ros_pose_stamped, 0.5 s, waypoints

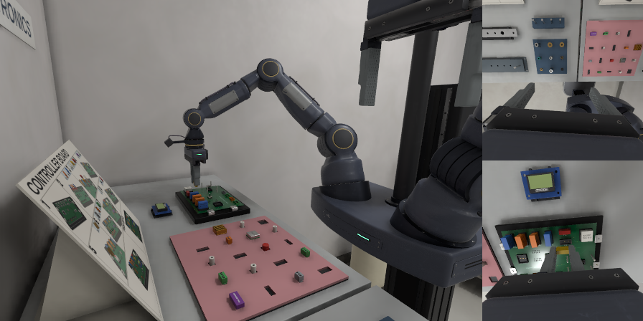R 527 -376 77, 0 1 -100, 10 -100 -1, 24. L 392 289 358, 0 0 -100, 0 -100 0, 110. Base. Camera 686 510 347, -35 -91 -21, -94 35 1
right_pose: {position: {x: 0.5267, y: -0.3758, z: 0.0769}, orientation: {x: -0.999, y: -0.050, z: 0.000, w: 0.004}}
right_gripper: {position: 0.0238}
left_pose: {position: {x: 0.3918, y: 0.2889, z: 0.3579}, orientation: {x: 1.000, y: 0.000, z: -0.001, w: 0.000}}
left_gripper: {position: 0.1100}
base: {forward: 0.0000, left: 0.0000, turn_left: 0.000}

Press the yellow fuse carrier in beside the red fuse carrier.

right_pose: {position: {x: 0.5276, y: -0.3835, z: 0.0519}, orientation: {x: -0.999, y: -0.054, z: 0.002, w: 0.000}}
right_gripper: {position: 0.0008}
left_pose: {position: {x: 0.3918, y: 0.2897, z: 0.3578}, orientation: {x: 1.000, y: 0.000, z: 0.000, w: 0.000}}
base: {forward: 0.0004, left: 0.0001, turn_left: 0.000}
